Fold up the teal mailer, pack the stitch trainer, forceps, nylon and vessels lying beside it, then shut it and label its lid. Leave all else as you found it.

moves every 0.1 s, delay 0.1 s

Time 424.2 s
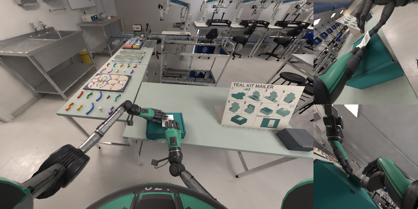C546 R518627336502543590486411543019t515528625i521561626m504561625r487562622l473564610e573601220 L494647355519598504403520487031t555396574i528357596m509344599r484355597l461379588e431590277 E500545

R515481494t501502500 Lm493513513
R508490500 L497509501i500502503m492513513
Li500503503m492514514r499504504
Li500502503m492515514
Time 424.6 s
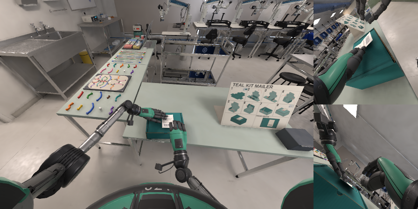C546 R522621331502543590486411543015t515532624i521561626m504561625r487562622l473564610e578598215 L494647355519598504403519486030t555396574i527358597m507345600r483355598l461379588e431590278 E500545

Lm492515514r498503503
Lm491515514
Li500501501m491515514r499503503
R500502503
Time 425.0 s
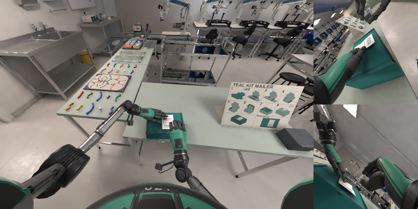C546 R522620331502543590486411543015t515532624i521561626m504561625r487562622l473564610e578598215 L494647355519598504403519487030t555396574i526357598m506346601r482356598l461379588e431590278 E500545

Li501500500m491516514
hold
R500501502 Lm491516515
Lm491517515r500502503
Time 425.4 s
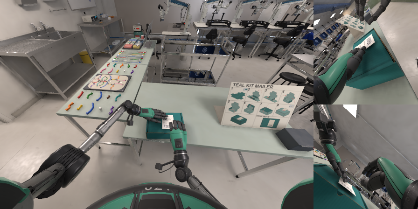C546 R522621332502543590486411543015t515532624i521561626m504561625r487562622l473564610e578598215 L494647355519598504403519487030t555396574i526357597m505346600r482356598l461379587e431590278 E500545

R502501502t500497501i500503500m500504501r500504500l500504500 L496508502r500502502
R514499500499500501500t500491501i500509500m500509501r500509500l500508500 L496498502
R528498498498499502500t500486500i500514499m500514500r500511500l500511500e524489495 L496489500m491517515r500502501
R539497496498499502500t500483500i500517500m500515500r500517500l500515500e533484494 L498487486m495516514r501500500
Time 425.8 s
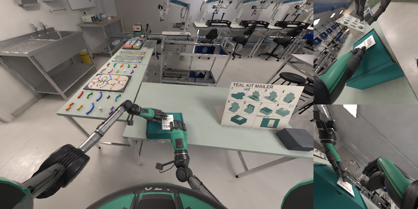C546 R525621331502543590487411543021t515529625i521564626m504565626r487565622l473567610e579598214 L494646355518598504403519487029t555396574i527357598m501348603r482357599l461379587e431590278 E500545

R544497495498499503500t500482500i500518500m500517500r500517500l500519499 L500490471498500504500i500499499m497512510r501498498
R546496494497499503500t500481500i500518500m500519500r500519500l500519497 L500494459498501504500m500508506
R546495494497499503500t500481500i500518500m500519500r500519500l500517495 L500497457m502504503
R545496494497499503500t500482498i500518499m500519499r500519500l499514494 L500504467499501502500m504501501r500499499
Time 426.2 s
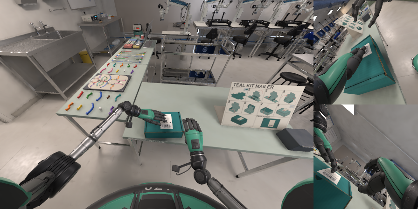C546 R542620329499547588489412546063t515508625i521586626m504585626r487586622l473589609e593590211 L493642345514599503402515486022t555396574i527356597m494362615r482356598l461378587e424592270 E500545

R546497495498499504500t500486498i500513499m500515500r500511500l499511495 L500512481m504498499
R546497495498499504500i500507499r500508500e534468501 L500517492m505497499
R545497496497499503500l500502499e532467503 L500519496m506497498
R540497496497499502500e526469503 L500521497m507498499
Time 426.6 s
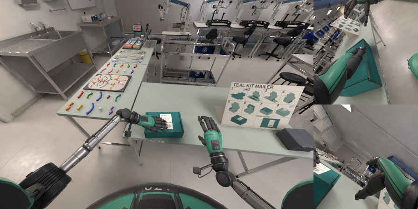C546 R561619326494550587493413549096t515489623i521605624m504606626r487604622l472604602e608578210 L494644337515599503402515486026t555396574i527356597m495355610r482355597l461378587e420594264 E500545

R534498497498500502500e519475503 L500521496m507500501
R520499498l500501500 L500516497m507503504
R508501500 L500513497m508506507
Li499502502m508506508r500503504
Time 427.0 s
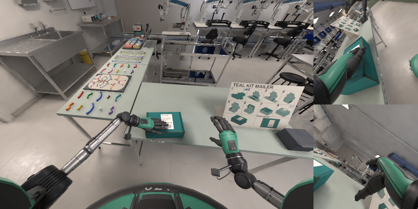C546 R574618325492552585495415552096t515488623i521605624m504607626r487607622l472604602e616567211 L493648337518598504403518486033t555396574i527355595m499343597r482353594l461378587e421595263 E500545

R501500502500500500500 Li499503503m509507509
Lm510508510r499505506
Li499504504m510509511
Lm509510512
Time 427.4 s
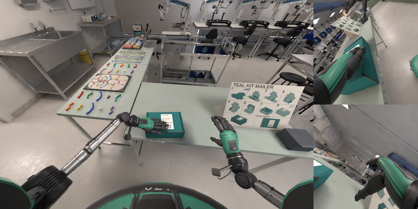C546 R575618325492552585495415552096t515488623i521605624m504607626r487607622l472603603e616567211 L494649337518598504403519486034t555396574i528354594m502342596r483352593l461378587e421595263 E500545

Li498503504m508511512r499506507
Li498504505m507511513r499507508
Lm507512513
R501501500 Li498504505m506513514r499508508
Li498504505r499508508
L499510497497502507500i498504505m506513513
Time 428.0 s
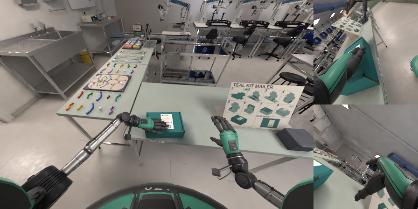C546 R575618325492552585495415552096t515488623i521605624m504607626r487607622l472603603e616567211 L494648337519598504403519486032t555396574i527356596m505343598r483354596l460378586e421595263 E500545

Lm506514514r499507508
Lm506515514r499508508
Lm505516515
L498506496i498503504m505516515r499507507
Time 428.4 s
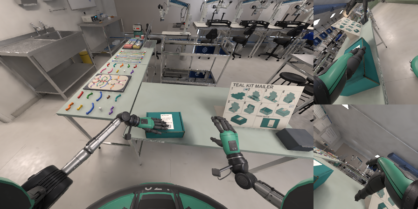C546 R575618325492552585495415552096t515488623i521605624m504607626r487607622l472603603e616567211 L494648337519598504403519486031t555396574i527357597m505345600r482355597l460378586e421595263 E500545

L497496495m505516515r499507508
L494487495497501507500i498502502r500507508
L489479495i500499499m504514512r501505505
R499499499 L477478495498501504500i501498497m502511509r501498498
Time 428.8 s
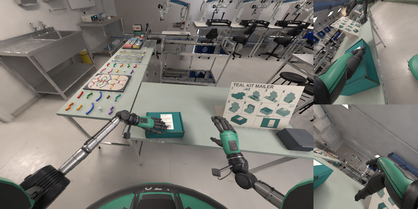C546 R575618325492552585495415552096t515488623i521605624m504607626r487607622l472603603e616567211 L493644335516599502402516486024t555396574i525360601m509355610r481362605l460378586e420594262 E500545

L462480495i502497497m498500500r501494494
L451484495i501500499m495492493r500493493
R500500500 L448485495i501500500m495488490
L448485496i500499498m497490491
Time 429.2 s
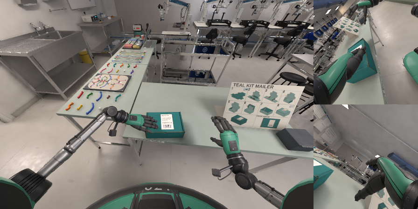C546 R575618324492552585495415552096t515488623i521605624m504607626r487607622l472603603e616567211 L477636333513599501402513487025t556397574i527358599m507356611r482356599l460377586e410590259 E500545

L448485496r500499499
L451487496m499496496
L456488496
L469491497
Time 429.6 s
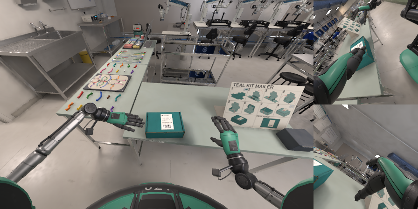C546 R575618324492552585495415552096t515488623i521605624m504607626r487607622l472603603e616567211 L456630331513599501402513487029t555396574i527357597m505347603r482355597l460377586e399584253 E500545

L485496499
hold
L500500500
hold
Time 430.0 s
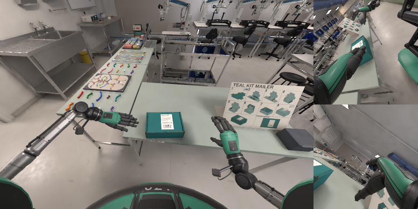C546 R575618324492552585495415552096t515488623i521605624m504607626r487607622l472603603e616567211 L450629330513599501402513487030t555396574i527357597m504346602r482355597l460377586e395581251 E500545

hold
hold
hold
hold
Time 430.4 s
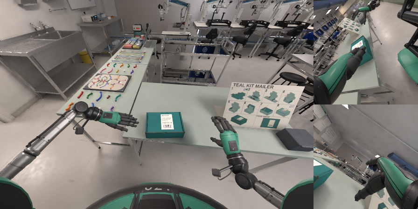C546 R575618324492552585495415552096t515488623i521605624m504607626r487607622l472603603e616567211 L450628330513599501402513487030t555396574i527357597m504346602r482355597l460377586e395581251 E500545

hold
hold
hold
hold
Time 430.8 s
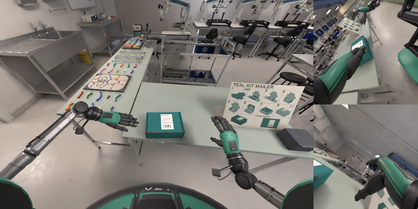C546 R575618324492552585495415552096t515488623i521605624m504607626r487607622l472603603e616567211 L450628330513599501402513487030t555396574i527357597m504346602r482355597l460377586e395581251 E500545

done
